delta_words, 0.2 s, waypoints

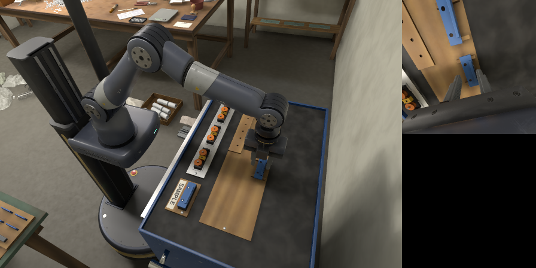R 146 640 442, -1 100 0, 93 0 -38, 36. Base. Camera 678, -5 74 67, 100 7 0

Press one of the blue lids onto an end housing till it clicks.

R right 2 near 1 tipaway 0
